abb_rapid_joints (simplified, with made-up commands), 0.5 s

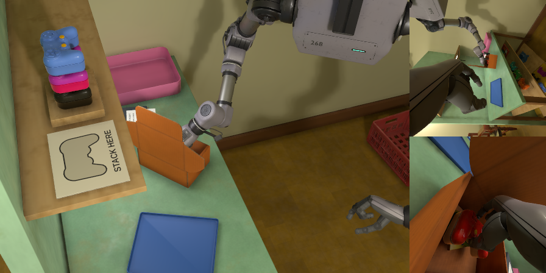R joints -39 21 98 -42 -45 59, 224 -485 58, -10 -44 -89, 91 -39 9, 25, tips 14 19 124, 23 74 125, 5 45 62, -12 43 56, -28 40 51. L joints 18 15 96 88 -105 -118, 479 143 260, 36 -65 -67, 70 66 -27, 17, tips 15 -24 124, 22 -68 126, 5 -43 74, -11 -40 66, -27 -37 60. Torso joints 594. Base. Camera 1319 -41 1382, -66 -20 -72, -29 96 1
T_ROB_R: MoveAbsJ [-38.7,21.0,98.1,-42.1,-44.6,59.2], v10, fine, tool0;
T_ROB_R: g_MoveTo 25.0;
T_ROB_R: Set_thumb [14.1,19.3,124.0];
T_ROB_R: Set_index [22.9,73.5,125.4];
T_ROB_R: Set_middle [5.0,45.2,62.5];
T_ROB_R: Set_ring [-11.7,42.5,55.7];
T_ROB_R: Set_little [-27.7,40.1,50.5];
T_ROB_L: MoveAbsJ [18.4,15.4,95.6,87.9,-104.7,-118.1], v10, fine, tool0;
T_ROB_L: g_MoveTo 16.6;
T_ROB_L: Set_thumb [14.9,-24.2,124.1];
T_ROB_L: Set_index [22.4,-68.2,125.6];
T_ROB_L: Set_middle [5.0,-43.4,74.5];
T_ROB_L: Set_ring [-11.3,-40.1,66.1];
T_ROB_L: Set_little [-27.0,-37.5,59.6];
Set_torso [593.8];
Set_base [0.0,0.0,0.0];

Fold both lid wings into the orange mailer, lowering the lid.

T_ROB_R: MoveAbsJ [-38.6,20.9,98.0,-42.1,-44.7,59.1], v10, fine, tool0;
T_ROB_R: g_MoveTo 29.6;
T_ROB_R: Set_thumb [15.2,16.0,124.0];
T_ROB_R: Set_index [22.9,76.8,125.4];
T_ROB_R: Set_middle [5.0,43.9,71.5];
T_ROB_R: Set_ring [-11.7,39.9,64.5];
T_ROB_R: Set_little [-27.6,38.6,56.3];
T_ROB_L: g_MoveTo 16.5;
T_ROB_L: Set_thumb [15.3,-23.8,124.4];
T_ROB_L: Set_index [22.4,-68.0,125.7];
T_ROB_L: Set_middle [5.0,-43.4,75.0];
T_ROB_L: Set_ring [-11.3,-40.8,66.2];
T_ROB_L: Set_little [-27.1,-37.7,60.2];
